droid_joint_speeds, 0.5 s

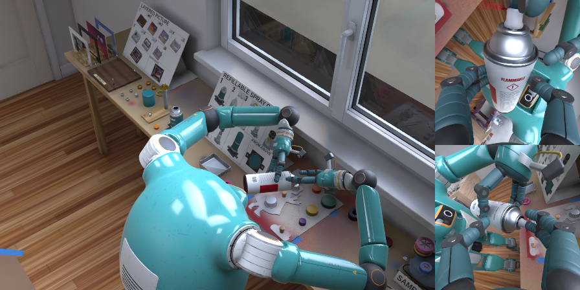R joints 60 52 -31 105 125 -73 65, 395 -33 297, -31 85 -42, 88 9 -47, 60, tips 0 -39 145, 12 38 146, -12 38 146. L joints 75 42 -47 90 133 -96 118, 346 23 271, -71 -50 -50, -24 -49 84, 59, tips 0 38 145, 12 -37 147, -12 -38 147. Torso joints 465. Base. Camera -557 -831 1562, 45 58 -68, 78 -62 -1

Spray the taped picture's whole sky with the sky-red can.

[0.03, -0.05, 0.00, -0.06, -0.04, 0.01, -0.07, 0.64, 0.000, 0.000, 0.000, 0.000, 0.000, 0.000, 0.000, 0.000, 0.000, 0.04, 0.04, 0.00, -0.02, -0.04, -0.03, -0.01, 0.65, 0.000, 0.000, 0.000, 0.000, 0.000, 0.000, 0.000, 0.000, 0.000, 0.000, 0.000, 0.000, 0.000]
